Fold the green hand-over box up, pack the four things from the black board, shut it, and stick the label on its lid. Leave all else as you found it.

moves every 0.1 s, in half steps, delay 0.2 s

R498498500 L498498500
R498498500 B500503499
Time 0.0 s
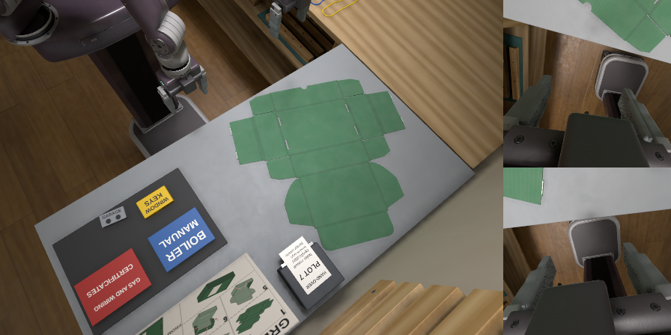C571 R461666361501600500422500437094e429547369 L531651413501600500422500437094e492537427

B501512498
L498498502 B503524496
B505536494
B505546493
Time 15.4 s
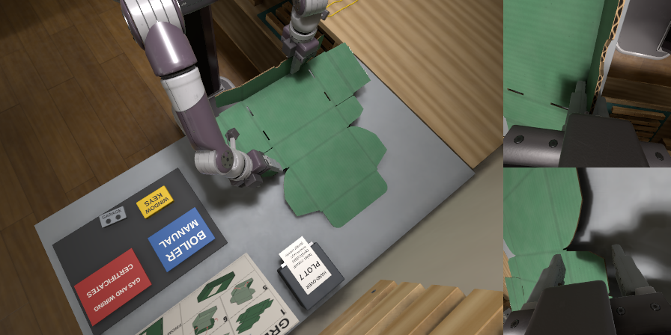C571 R517682310556582511426556463066e460590352 L536670391500600500443500582007e524551422

R500496504
hold
hold
R506518512
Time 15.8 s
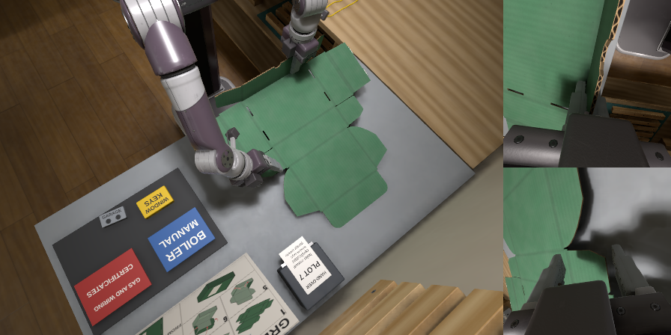C571 R517681311556582511426556463066e460590352 L536670391500600500443500582007e524551422

R516536524500500498500
R526530528
R530512526500500500496
R530494518 L500498504
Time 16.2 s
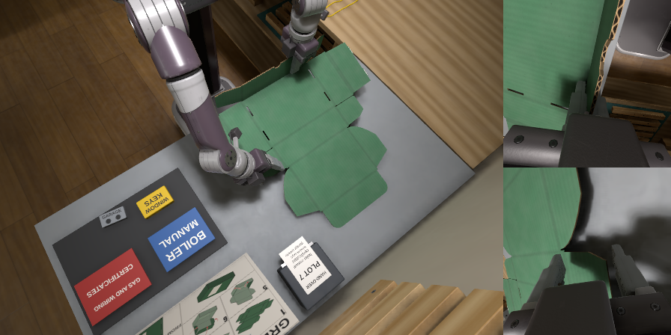C571 R520687314557581512426557464066e462594353 L536670391500600500443500582007e524551422

R528480512500500500496
R526472504
R522472502500500498496 L496498498498504502500
R514482502
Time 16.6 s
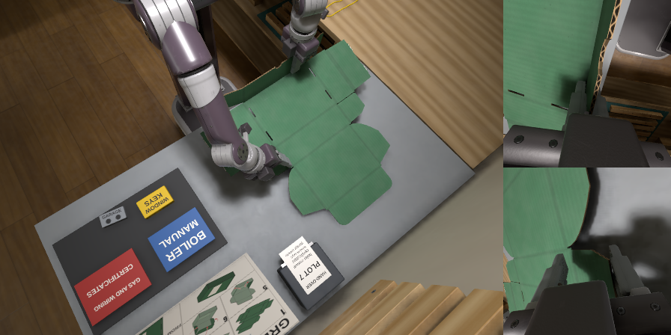C571 R526684316556582511426556463059e466592355 L536670391501600501441500581007e524551422

R504492502500500500496
hold
R500498502500500500496
hold
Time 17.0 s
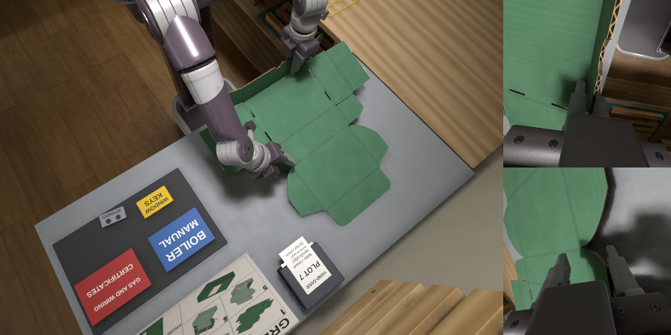C571 R528682316557582511426557463052e466591355 L536670391500600500442500581007e524551422

R500498502500500500496
hold
R498498502500500500496
hold
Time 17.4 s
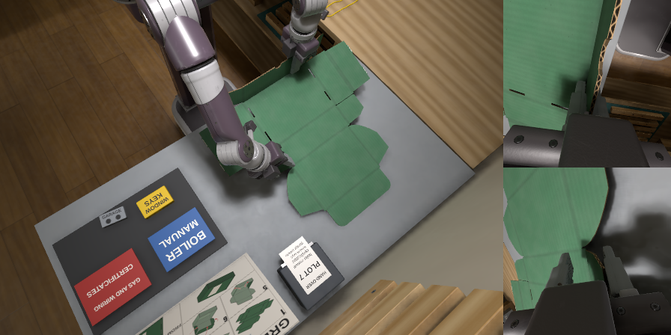C571 R528682316557582512426557463044e466591355 L536670391500600500442500581007e524551422

R500498502500502500496
hold
R500498504500500500496
hold
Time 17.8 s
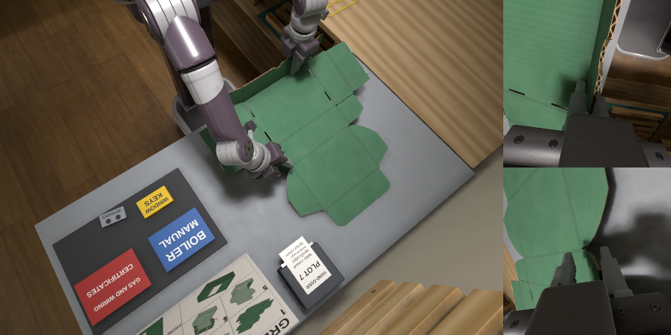C571 R528682316557581511426557464036e466591355 L536670391500600500442500581007e524551422

R500498502500500500496
hold
R498498502498500500496
hold
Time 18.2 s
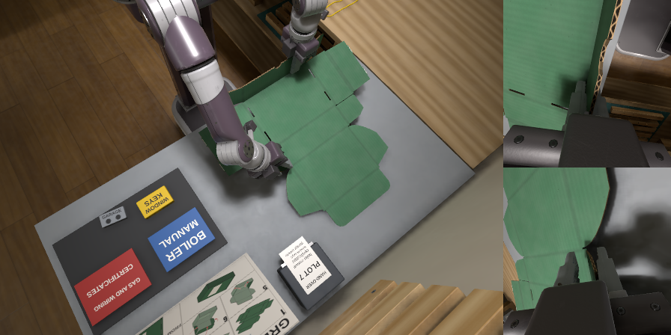C571 R528682316557581512426557464028e466591355 L536670391500600500442500581007e524551422

R500498502500500500496
hold
R500498502500500500496
hold
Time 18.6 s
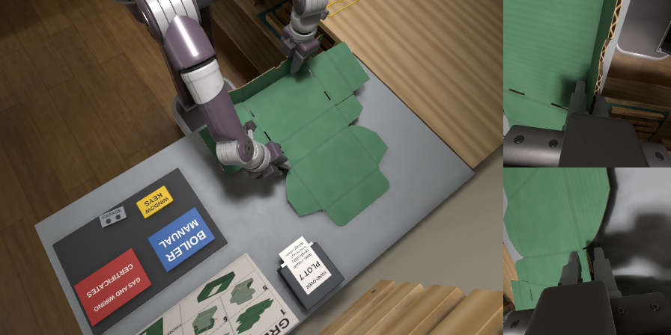C571 R528682316557581511426557464021e466591355 L536670391500600500442500581007e524551422

R500498504500500500496
hold
R498498502500500500497
R498498502
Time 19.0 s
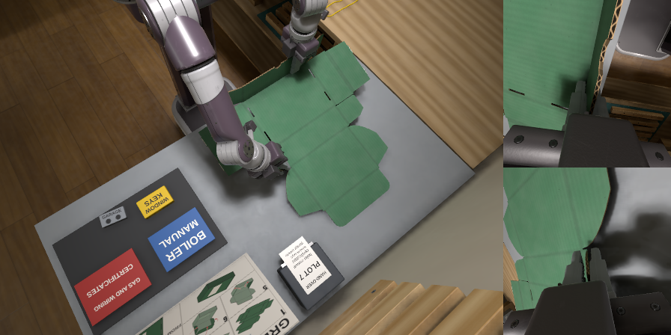C571 R528682316557581511426557464013e466591355 L536670391500600500442500581007e524551422

R500498502500500500497 L500498502500504500500
hold
hold
hold
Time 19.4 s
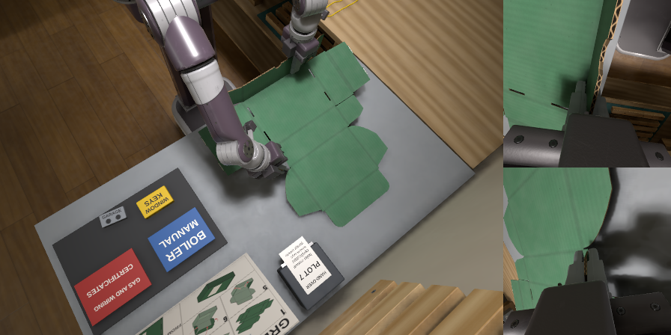C571 R528682316557581512426557464007e466591355 L536670391500600500443500582007e524551422

R498508506492494510500 L496524506
R498518510484490520500 L494548508
R500522514480488524500 L496556508
R500522514482488526500 L496556508
R498522516484488526500 L496556508
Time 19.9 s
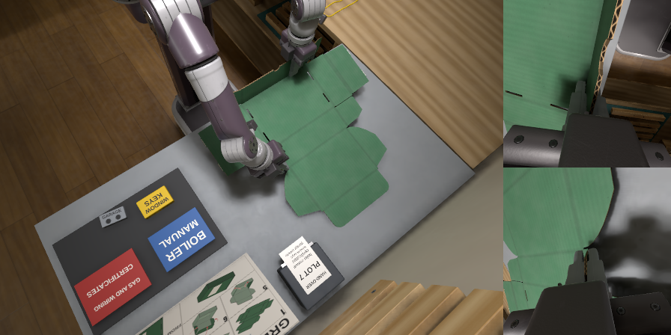C571 R528685317549587507423547456007e470590357 L536677391500600501443499582007e525557418

R496522514482490526500 L494556508
R496522514482492528500 L494554508
R496518516484494528500 L496552508
R490502526488496528500 L498532506
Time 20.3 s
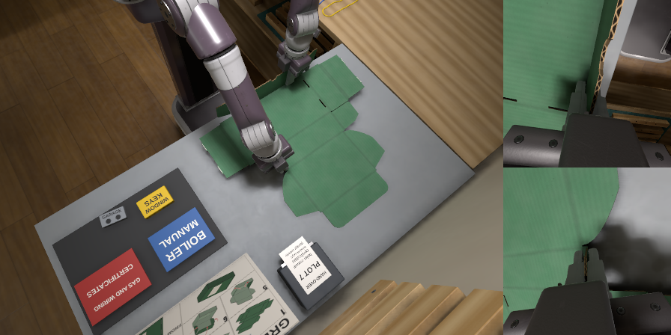C571 R528690319532595496420525446008e477589362 L535689393500600500443500582007e527567413

R482490534494496528500
R478480540496498522500
R474476544498500516500
R470482550502498510500 L500498498
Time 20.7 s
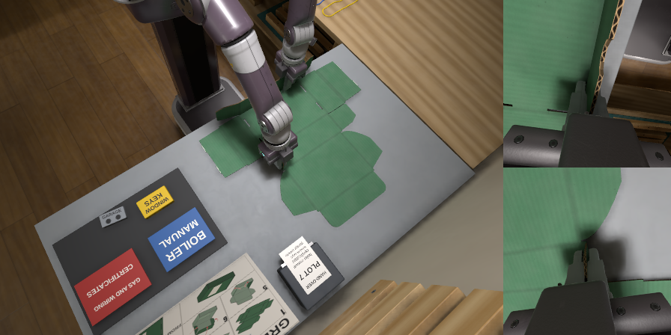C571 R526689324514598488418505443008e481584367 L534695394499600500444499583007e528571412

R468492550506498506500
R466502552
R466508552508498504500
R468512552
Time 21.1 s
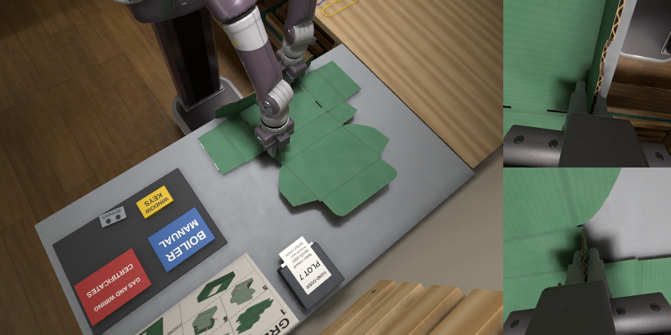C571 R520686332509599486417500444008e481577371 L534695395499600501444498583007e528571412

R468518550508496506500
R470526548
R474530544506498504500
R476532538506498504500
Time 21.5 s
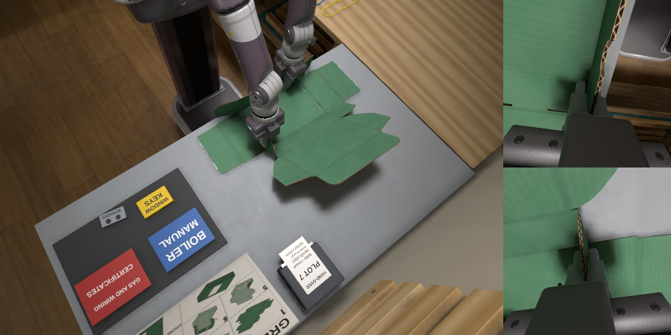C571 R514689340508599489417500444009e480575373 L534695395499600502445498583007e528571412

R484534528506496504500
R488536522
R490532516
R492526512
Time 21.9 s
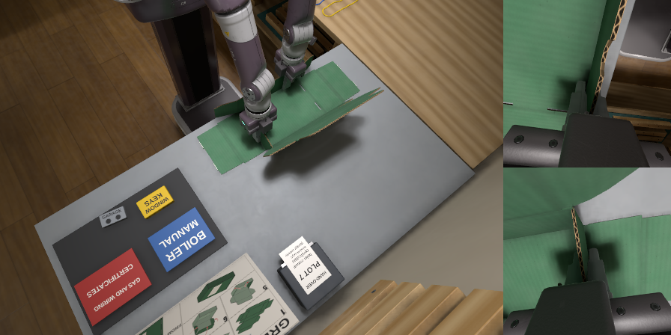C571 R511694346507599490417500444008e481577373 L534695395499600501444499583007e528571412

L502498494
hold
hold
R496504508
